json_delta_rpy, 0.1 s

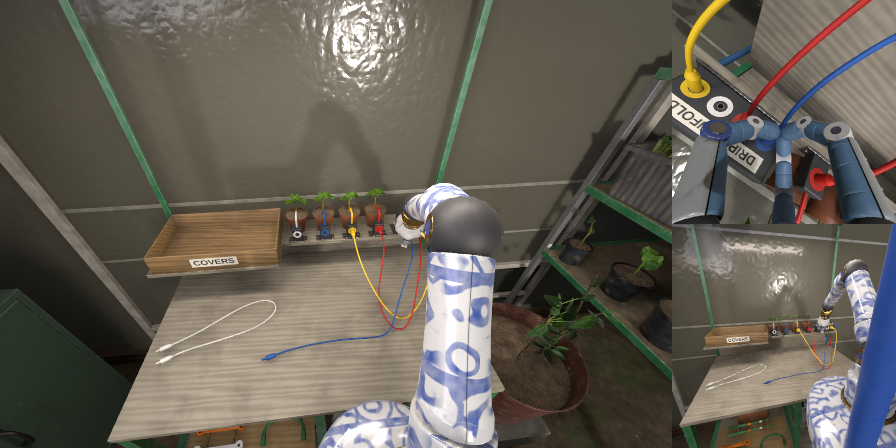R 692 -174 198, 52 -18 -83, -3 97 -22, 0, tips 0 -13 133, 6 1 134, -3 1 134. Base. Camera 25 142 794, 78 -8 -62, -10 -99 0

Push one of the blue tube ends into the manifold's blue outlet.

{"arm": {"grip": 0.20}}
